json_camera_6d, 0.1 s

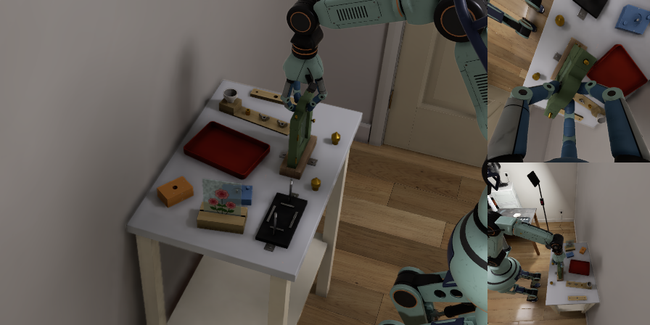R 138 -144 1834, -1 73 68, -94 -25 25, 26, tips 0 -23 146, 16 11 145, -16 11 145. Base. Camera 1315, 1 -74 -68
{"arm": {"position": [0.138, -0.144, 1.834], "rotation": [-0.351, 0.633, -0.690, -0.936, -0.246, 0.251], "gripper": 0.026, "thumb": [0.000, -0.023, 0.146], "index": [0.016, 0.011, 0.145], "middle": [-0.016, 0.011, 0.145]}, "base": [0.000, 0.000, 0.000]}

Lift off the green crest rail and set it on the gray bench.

{"arm": {"position": [0.138, -0.144, 1.834], "rotation": [-0.351, 0.633, -0.690, -0.936, -0.246, 0.251], "gripper": 0.008, "thumb": [0.000, -0.014, 0.143], "index": [0.011, 0.006, 0.142], "middle": [-0.011, 0.006, 0.142]}, "base": [0.000, 0.000, 0.000]}
